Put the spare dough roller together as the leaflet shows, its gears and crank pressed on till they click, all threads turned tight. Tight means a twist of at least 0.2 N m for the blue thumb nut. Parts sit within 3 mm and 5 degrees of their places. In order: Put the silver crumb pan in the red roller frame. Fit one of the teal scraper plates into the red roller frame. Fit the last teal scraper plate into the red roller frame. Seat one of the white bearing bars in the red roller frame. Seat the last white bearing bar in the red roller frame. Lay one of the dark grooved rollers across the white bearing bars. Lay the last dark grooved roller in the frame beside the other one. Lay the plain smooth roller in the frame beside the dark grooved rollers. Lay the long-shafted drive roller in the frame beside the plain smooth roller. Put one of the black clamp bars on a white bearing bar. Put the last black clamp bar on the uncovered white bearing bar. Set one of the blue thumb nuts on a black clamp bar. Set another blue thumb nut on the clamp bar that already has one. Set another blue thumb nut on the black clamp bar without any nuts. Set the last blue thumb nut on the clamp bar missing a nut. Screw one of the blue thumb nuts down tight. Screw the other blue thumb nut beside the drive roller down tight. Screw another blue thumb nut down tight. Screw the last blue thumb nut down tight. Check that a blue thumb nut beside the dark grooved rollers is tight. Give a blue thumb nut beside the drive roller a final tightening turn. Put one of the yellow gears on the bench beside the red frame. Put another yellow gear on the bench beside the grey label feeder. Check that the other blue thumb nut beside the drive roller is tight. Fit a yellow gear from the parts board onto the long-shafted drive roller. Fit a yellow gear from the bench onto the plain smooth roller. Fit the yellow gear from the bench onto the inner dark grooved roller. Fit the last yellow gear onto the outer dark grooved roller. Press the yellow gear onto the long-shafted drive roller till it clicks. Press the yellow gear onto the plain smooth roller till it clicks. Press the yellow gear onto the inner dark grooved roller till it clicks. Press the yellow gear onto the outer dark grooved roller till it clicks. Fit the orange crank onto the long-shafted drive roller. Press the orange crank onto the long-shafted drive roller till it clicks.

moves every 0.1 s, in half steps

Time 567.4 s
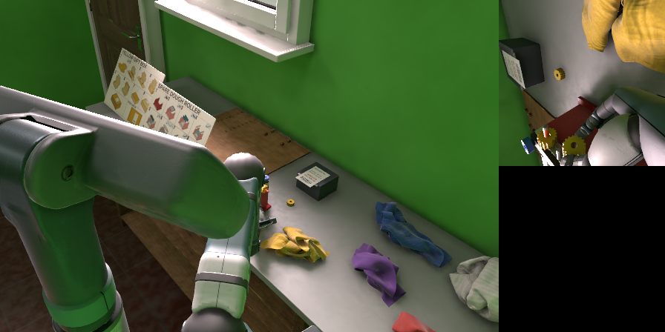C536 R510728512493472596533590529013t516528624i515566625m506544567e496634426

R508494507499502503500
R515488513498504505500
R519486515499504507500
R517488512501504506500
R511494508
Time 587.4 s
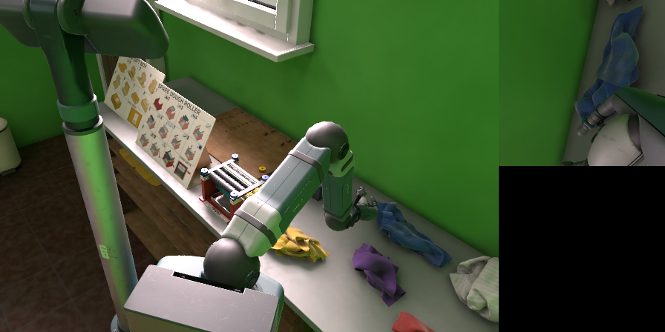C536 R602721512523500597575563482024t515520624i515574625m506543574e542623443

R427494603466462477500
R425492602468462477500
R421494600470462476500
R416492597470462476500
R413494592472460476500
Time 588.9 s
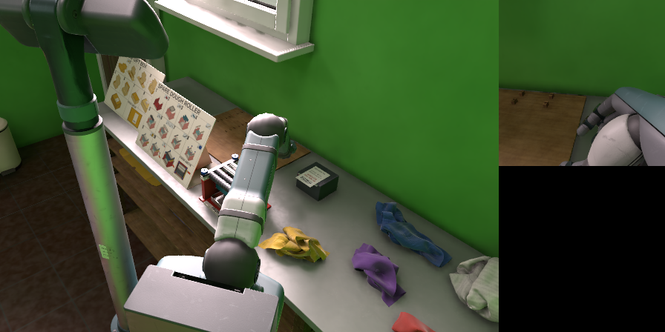C536 R528725578460576552583505556024t515520624i515574625m506543574e510632465

R430578535486466476500
R459578520490478484500
R481564508496488491500
R496536501499494496500
R500514498500498498500
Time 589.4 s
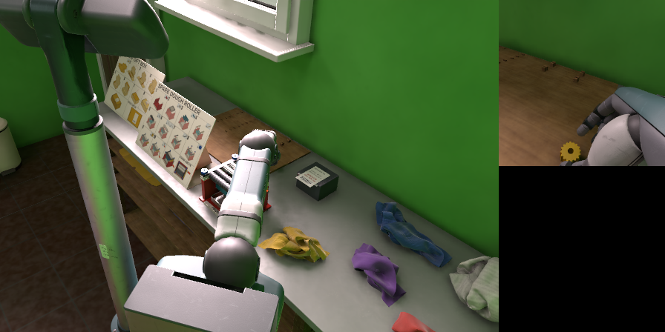C536 R518741583463585538572500570024t515520624i515574625m506543574e506648470

R500500500
hold
R500502502
R504512507
R506526515
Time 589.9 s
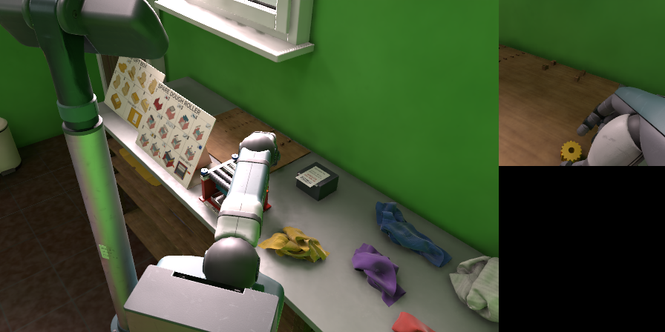C536 R518743584463585538571500570024t515520624i515574625m506543574e506649470

R505534513
R504532509
R503518503
hold
hold
hold
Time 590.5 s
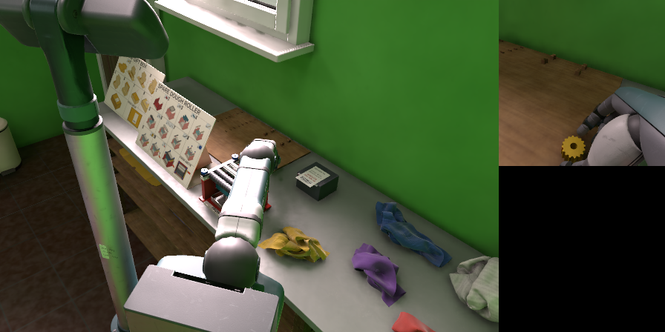C536 R519748586463585538571500570024t515520624i515574625m506543574e506657471

Rt500504500i500496500
hold
Ri500496500
Rt500503500i500496500
Rt500503500i500496500
Ri500496500
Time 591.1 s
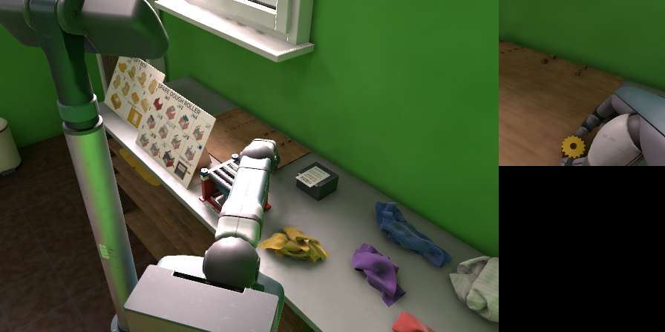C536 R519748586463585538571500570016t516525624i515568625m506543574e506657471

Rt500503500i500496500
Rt500503500i500496500
Rt499500500i500498500
Rt500502500i500497499m500500499
Rt500505499i501494498m500500497
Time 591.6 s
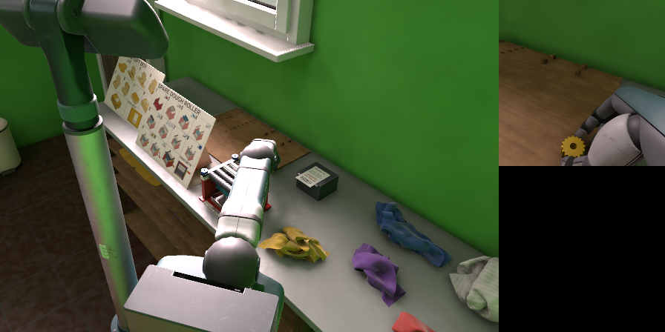C536 R519748586463585538571500570014t515526624i515566625m506543574e506657471

hold
R500486500500502502500t500507499m500500497
R500462500i500495499m500500497
R500428500503504503500m500500497
R501398498506510509500m500500497
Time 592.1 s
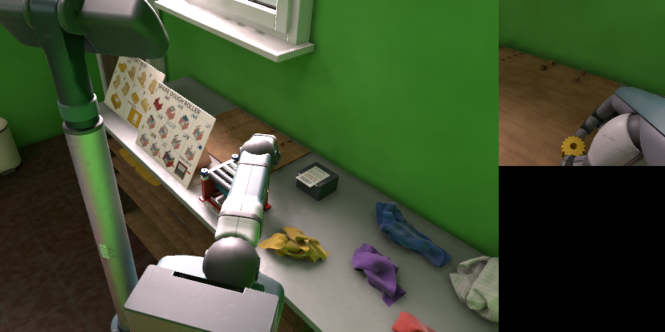C536 R519743586463584538572500569013t515527624i516565625m506543570e506651470

R502380491508516517500
R502374483511522522500m500500497
R502380463515528529500
R502392438519536539500
R502418409521542546500m500501498
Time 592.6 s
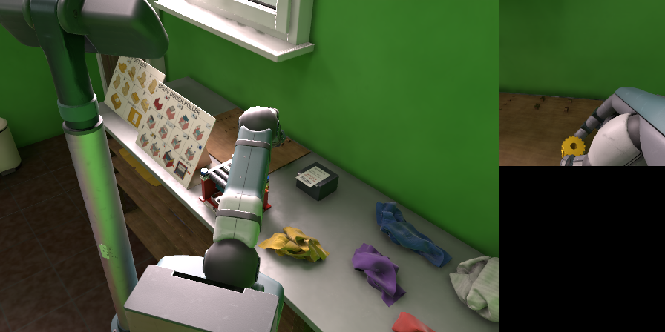C536 R520710579456568558585511552012t515527624i515565625m506543566e506622461

R500448385525544554500
R497478371528544557500
R496498366528542557500
R493510364528540557500
R491514364528538559500
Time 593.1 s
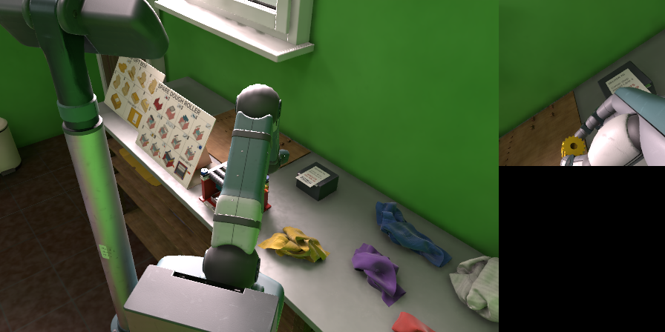C536 R520702551458533584587541527013t515527624i515565625m506544564e504603447

R487516365530536561500
R485516366530534561500
R484528370531530563500
R482548379531528565500
R480576406528522557500
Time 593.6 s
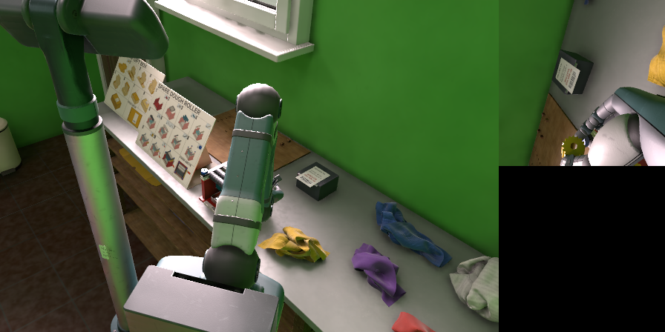C536 R517707514483487598557579521013t515527624i515565625m506544564e505604448

R481602443520512543500
R469602462512502526500
R451576458507494513500
R441546450503488503500
R446528451500488500500
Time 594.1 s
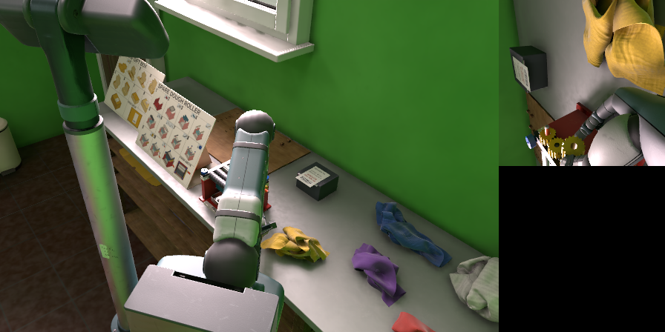C536 R508726501489474596539588528013t515527624i515565625m506544564e503630465

R461516466500490500500
R480508486
hold
hold
hold
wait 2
